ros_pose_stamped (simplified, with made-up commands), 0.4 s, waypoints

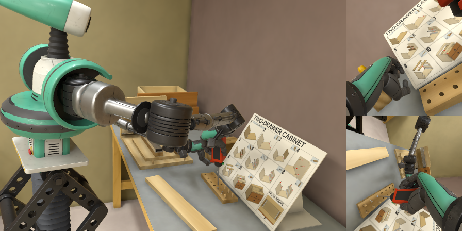R 493 -253 177, 47 14 -87, -26 96 1, 35, tips 3 16 123, 23 63 124, 5 68 124, -12 72 121, -29 66 109. L 625 -117 61, 60 -22 -77, -72 25 -64, 10, tips 17 -29 106, 18 -65 108, 7 -44 74, -10 -40 66, -21 -39 60. Base. Camera -234 -1080 646, 52 80 -30, 85 -53 5
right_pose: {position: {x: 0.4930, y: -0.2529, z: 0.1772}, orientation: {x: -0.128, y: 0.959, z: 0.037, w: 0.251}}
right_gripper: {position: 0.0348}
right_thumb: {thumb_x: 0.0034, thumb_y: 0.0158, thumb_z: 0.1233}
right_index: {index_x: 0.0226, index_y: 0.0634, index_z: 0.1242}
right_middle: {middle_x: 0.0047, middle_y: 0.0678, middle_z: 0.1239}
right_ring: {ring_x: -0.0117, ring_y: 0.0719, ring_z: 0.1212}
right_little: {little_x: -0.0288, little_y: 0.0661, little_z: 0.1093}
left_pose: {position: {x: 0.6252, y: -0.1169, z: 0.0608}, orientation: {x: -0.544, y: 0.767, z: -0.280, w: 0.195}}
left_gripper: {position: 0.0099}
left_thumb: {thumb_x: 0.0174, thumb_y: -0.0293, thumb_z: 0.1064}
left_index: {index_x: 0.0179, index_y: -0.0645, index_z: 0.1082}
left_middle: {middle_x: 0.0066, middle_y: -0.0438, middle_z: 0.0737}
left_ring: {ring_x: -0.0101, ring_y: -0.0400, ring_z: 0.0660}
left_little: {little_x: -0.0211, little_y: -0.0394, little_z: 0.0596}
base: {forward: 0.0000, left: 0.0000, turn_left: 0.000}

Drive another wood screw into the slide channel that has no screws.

right_pose: {position: {x: 0.4858, y: -0.2545, z: 0.1738}, orientation: {x: -0.128, y: 0.952, z: 0.045, w: 0.275}}
right_gripper: {position: 0.0203}
right_thumb: {thumb_x: 0.0076, thumb_y: 0.0634, thumb_z: 0.1064}
right_index: {index_x: 0.0208, index_y: 0.0446, index_z: 0.1172}
right_middle: {middle_x: 0.0047, middle_y: 0.0559, middle_z: 0.1193}
right_ring: {ring_x: -0.0117, ring_y: 0.0677, ring_z: 0.1202}
right_little: {little_x: -0.0281, little_y: 0.0643, little_z: 0.1092}
left_pose: {position: {x: 0.6252, y: -0.1166, z: 0.0608}, orientation: {x: -0.544, y: 0.767, z: -0.280, w: 0.195}}
left_gripper: {position: 0.0103}
left_thumb: {thumb_x: 0.0172, thumb_y: -0.0284, thumb_z: 0.1065}
left_middle: {middle_x: 0.0066, middle_y: -0.0439, middle_z: 0.0738}
left_ring: {ring_x: -0.0102, ring_y: -0.0399, ring_z: 0.0660}
left_little: {little_x: -0.0216, little_y: -0.0394, little_z: 0.0590}
base: {forward: 0.0000, left: 0.0001, turn_left: 0.000}
